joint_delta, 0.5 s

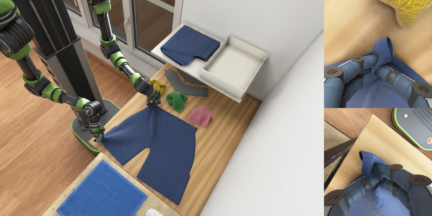R joints -17 -18 110 -36 -74 -114, 387 -191 51, 0 0 -100, -71 70 0, 0, tips 0 -5 145, 12 6 147, -12 8 147. L joints -11 -6 98 -34 -71 -119, 468 206 39, 0 0 -100, 71 71 0, 0, tips 0 5 144, 12 -9 146, -12 -8 147. Torso joints 723. Base. Camera 949 -368 1241, -30 42 -85, 76 64 5

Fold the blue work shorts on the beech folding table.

R477469608504424472500t500530480i500473485m500475486 L481461578501456493500t500474483i500523488m500525486 B500500500
